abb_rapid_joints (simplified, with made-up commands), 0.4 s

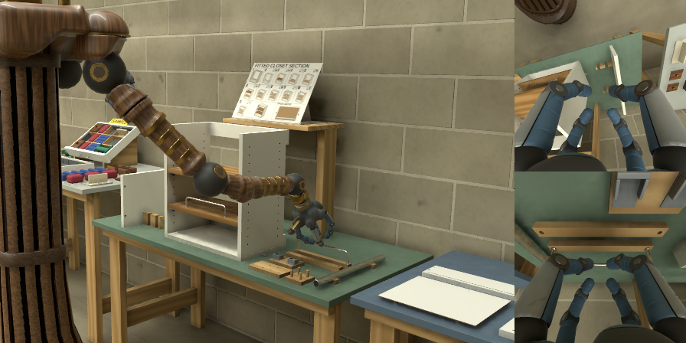R joints 32 42 -61 62 33 -50 -40, 919 -226 101, 56 15 -82, 38 83 41, 41, tips 0 -30 178, 30 0 179, 0 30 179, -30 0 179. L joints 106 86 -69 131 95 -98 -21, 422 552 560, 20 0 -98, -69 71 -14, 50, tips 0 35 178, 35 0 179, 0 -35 178, -35 0 178. Torso joints 463. Base. Camera -462 -1981 726, 52 84 -16, 85 -53 2
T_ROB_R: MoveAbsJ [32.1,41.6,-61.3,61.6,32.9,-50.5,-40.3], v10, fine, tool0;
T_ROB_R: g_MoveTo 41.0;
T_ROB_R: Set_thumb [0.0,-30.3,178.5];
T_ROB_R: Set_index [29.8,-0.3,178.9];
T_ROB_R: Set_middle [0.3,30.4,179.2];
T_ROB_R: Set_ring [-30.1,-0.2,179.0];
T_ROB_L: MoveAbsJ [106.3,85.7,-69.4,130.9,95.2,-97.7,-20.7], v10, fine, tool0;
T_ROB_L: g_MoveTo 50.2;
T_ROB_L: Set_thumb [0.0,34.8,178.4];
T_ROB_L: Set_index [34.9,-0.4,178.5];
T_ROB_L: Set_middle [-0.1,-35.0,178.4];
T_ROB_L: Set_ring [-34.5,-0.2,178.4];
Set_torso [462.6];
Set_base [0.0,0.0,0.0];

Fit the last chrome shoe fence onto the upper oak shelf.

T_ROB_R: MoveAbsJ [26.6,43.8,-59.8,51.4,35.8,-44.4,-42.4], v150, fine, tool0;
T_ROB_R: g_MoveTo 22.1;
T_ROB_R: Set_thumb [0.0,-24.0,176.6];
T_ROB_R: Set_index [21.2,-0.3,176.6];
T_ROB_R: Set_middle [-0.2,21.4,176.5];
T_ROB_R: Set_ring [-21.5,-0.2,176.7];
T_ROB_L: MoveAbsJ [106.3,85.7,-69.3,131.0,95.3,-97.7,-20.7], v10, fine, tool0;
T_ROB_L: g_MoveTo 50.3;
T_ROB_L: Set_thumb [0.0,34.7,178.4];
T_ROB_L: Set_index [35.2,-0.3,178.7];
T_ROB_L: Set_middle [-0.2,-35.1,178.3];
T_ROB_L: Set_ring [-34.1,0.5,178.4];
